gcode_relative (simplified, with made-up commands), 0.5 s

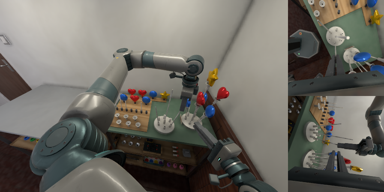R 500 86 240, 52 84 -12, 6 10 99, 9. L 551 196 245, 6 -3 -100, 93 36 4, 5. Base. Head 46 38. Camera 115 64 650, 54 57 -62, 72 -69 0

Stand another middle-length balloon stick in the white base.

T1 G91 G1 X0.0 Y0.0 Z0.0 A0.0 B0.0 C0.0 S9.8
T2 G91 G1 X-1.1 Y6.4 Z-30.8 A0.0 B0.0 C0.0 S0.0
